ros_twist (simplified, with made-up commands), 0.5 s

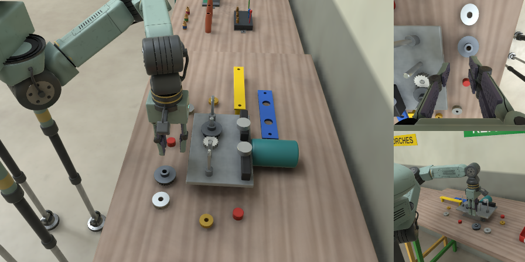R 606 -134 106, 1 1 -100, -100 0 -1, 36. Base. Camera 708 -645 670, -6 70 -71, 100 7 -1

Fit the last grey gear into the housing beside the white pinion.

twist: {linear: {x: -0.041, y: -0.042, z: -0.077}, angular: {x: 0.00, y: 0.00, z: 0.00}}
gripper: {position: 0.036}
cmd_vel: {linear: {x: 0.000, y: 0.000}, angular: {z: 0.000}}
